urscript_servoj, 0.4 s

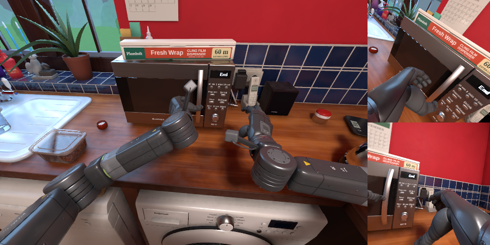R joints 76 54 -81 133 -5 -87 117, 523 -188 1071, 78 19 -60, 60 -50 62, 96, tips 15 -17 120, 21 96 126, 4 98 125, -12 98 122, -28 99 105. L joints 65 12 -61 102 -4 -85 138, 606 -35 1096, 72 -61 -34, -65 -76 0, 47, tips 15 -16 124, 21 -78 126, 4 -78 126, -13 -79 122, -28 -81 109. Torso joints 285. Base. Head 0 34. Camera 104 -2 1389, 80 0 -60, 0 -100 0
servoj([1.3219, 0.9412, -1.4222, 2.3244, -0.0800, -1.5226, 2.0371]) # right
rq_move(0) # right
set_thumb([0.015, -0.017, 0.120]) # right
set_index([0.021, 0.096, 0.126]) # right
set_middle([0.004, 0.098, 0.125]) # right
set_ring([-0.012, 0.098, 0.122]) # right
set_little([-0.028, 0.099, 0.105]) # right
servoj([1.1380, 0.2056, -1.0561, 1.7820, -0.0688, -1.4763, 2.4170]) # left
rq_move(129) # left
set_thumb([0.015, -0.016, 0.124]) # left
set_index([0.021, -0.078, 0.126]) # left
set_middle([0.004, -0.078, 0.126]) # left
set_ring([-0.013, -0.079, 0.122]) # left
set_little([-0.028, -0.081, 0.109]) # left
set_torso([0.285])
set_base([0.000, 0.000, 0.0000])
set_head([0.0001, 0.5996])

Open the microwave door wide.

servoj([1.2707, 0.9068, -1.3244, 2.3008, -0.0587, -1.6049, 2.2668]) # right
rq_move(54) # right
set_thumb([0.015, -0.002, 0.124]) # right
set_index([0.021, 0.087, 0.125]) # right
set_middle([0.004, 0.087, 0.125]) # right
set_ring([-0.012, 0.088, 0.122]) # right
set_little([-0.027, 0.090, 0.109]) # right
servoj([1.1873, 0.0895, -1.0650, 1.5571, -0.0767, -1.3709, 2.4297]) # left
rq_move(128) # left
set_base([0.000, 0.000, -0.0002])
set_head([-0.0019, 0.5992])
